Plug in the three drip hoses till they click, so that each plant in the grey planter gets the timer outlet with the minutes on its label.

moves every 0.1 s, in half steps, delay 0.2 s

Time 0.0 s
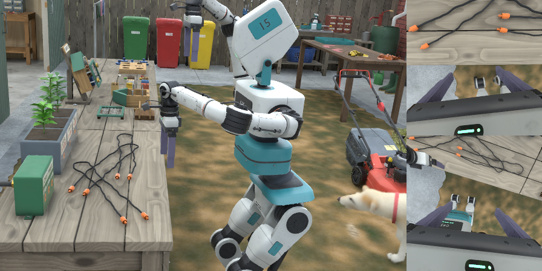C518 R490574748500600500475500597128e533542798 L475656666500600500475500597128e532599619

hold
B500500497
B500500489
B500500477
L499500502 B500500466
B500500456
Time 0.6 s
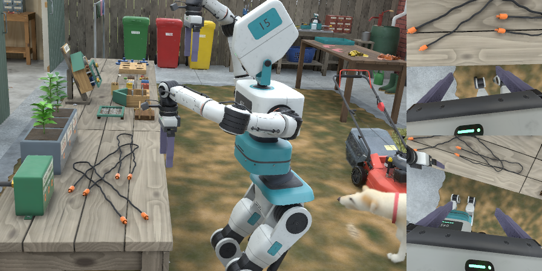C518 R490574751500600500478500598128e536542799 L472656670500600500478500598128e528599620

R501500503 L499500502 B500500447
L499500502 B500500439
B500500433
B500500428
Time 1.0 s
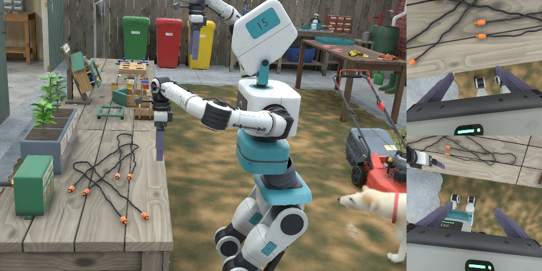C518 R493574764500600500491500600128e543542804 L465656685500600500491500600128e515599627

B500500425
B500500423
B500500423
B500500425
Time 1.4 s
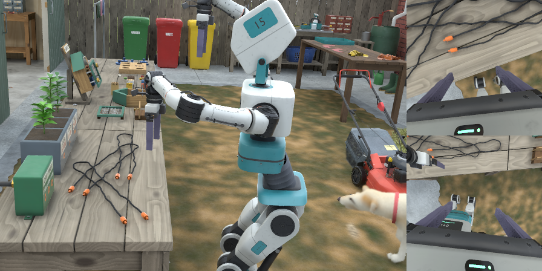C518 R504574785500600500517500599128e564542812 L456656717500600500517500599128e488599650

B500500429
R500500500 B500500434
B500500441
B500500449
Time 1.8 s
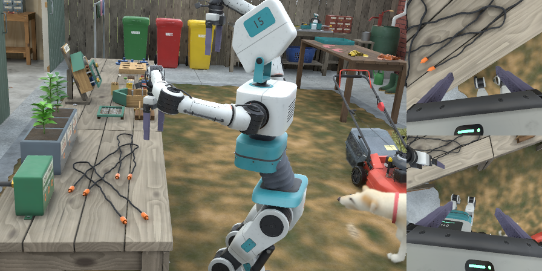C518 R517574801500600500538500592128e582542814 L455656745500600500538500592128e472599673

B500500458
B500500468
B500500478
R498500499 L499500497 B500500490
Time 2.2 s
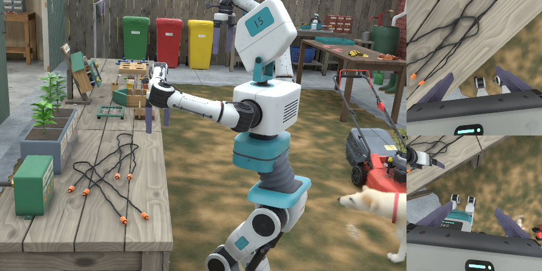C518 R526574809500600500549500587128e591542814 L458656761500600500549500587128e466599685

B505500500
R499500497 B517500507
B533500511
B546501515
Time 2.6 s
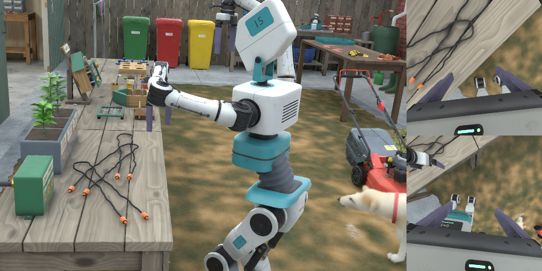C518 R526573811500600500551500586128e591542815 L456656764500600500551500586128e462599690

B554501517
B556501519
B554501518
B547501516
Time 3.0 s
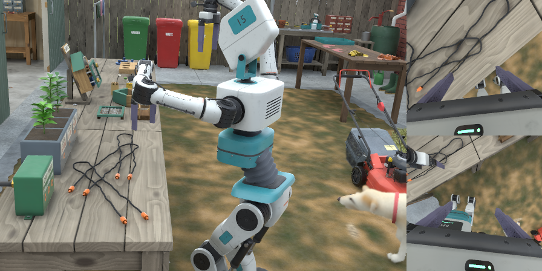C518 R501574819500600500547500588128e567542826 L435656769500600500547500588128e445599695

B536500512
B521500507
hold
hold
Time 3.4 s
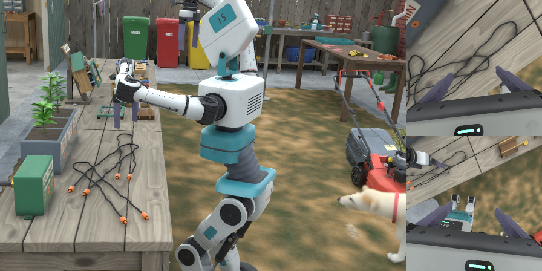C518 R483574825501600500543500590128e549542834 L419657772500600500543500590128e432599698

hold
hold
hold
hold
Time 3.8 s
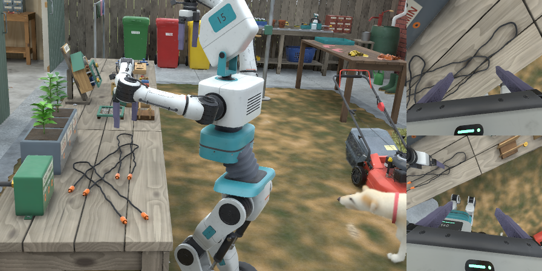C518 R484574824500600500543500590128e550542834 L420656772500600500543500590128e432599698

hold
L495498479501486503460
L487496453502470505460
L477494420502458507460
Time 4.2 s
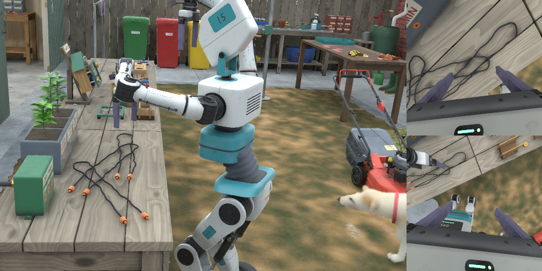C518 R484574825500600500543500590128e549542834 L419656770499600500539500592128e432599696

L466494395501452509460
L464498384501448509460
L465500380499446508460e537508405
L466502378499446510460e540510414
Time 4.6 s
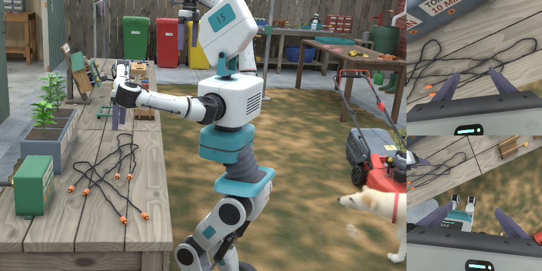C518 R484574824500600500543500590128e549542834 L412655749492600501505500600088e437601677

L466504378497446509460e542516421
L466508378495446509476e543516432
L466512378495448509500e541518442
L468512379495448509500e542520447
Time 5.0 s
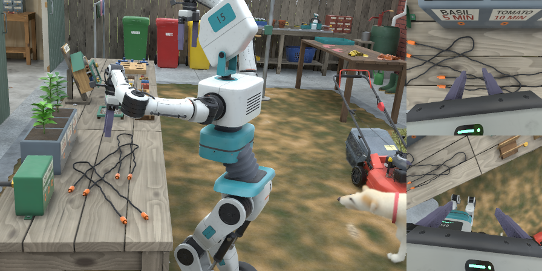C518 R484574824500600500543500590128e549542834 L405656722486599495463500593048e446604659

L468516379493446508500
L468518379491446507500
L468522379491446507500
L470526379491446507500
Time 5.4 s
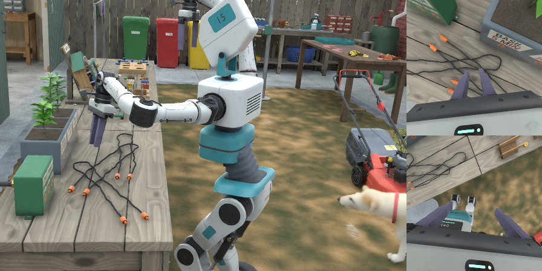C518 R484574824500600500543500590128e549542834 L398659698484598486433500574030e453608650

L472530380490448505500
L472538385490448505500
L475542394490448505500
L483542422490456503500
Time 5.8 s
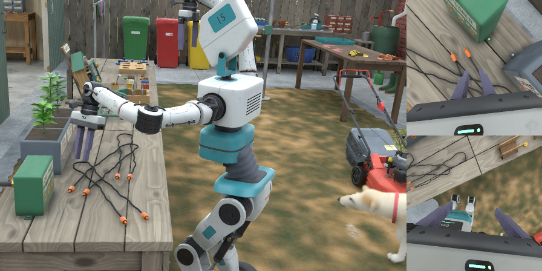C518 R484574824500600500543500590128e549542834 L391667668490596473407500536030e459613644

L490536454493466502500
L494520481496482501500
hold
hold
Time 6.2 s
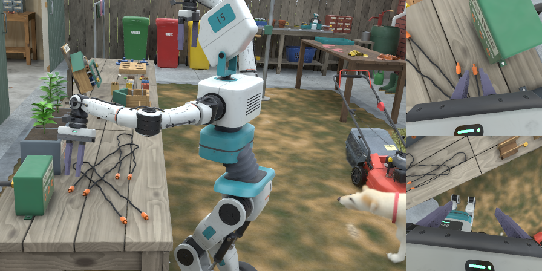C518 R484574824500600500543500590128e549542834 L389674656497594466401501511030e458614645

hold
hold
L500536500499498502500e504498499
L499570497499496502500
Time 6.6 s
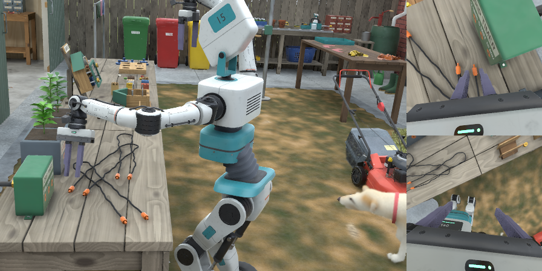C518 R484574824500600500543500590128e549542834 L389674656497594466401501511030e458614646

L499562497
L500538500
L500520500
L500514500
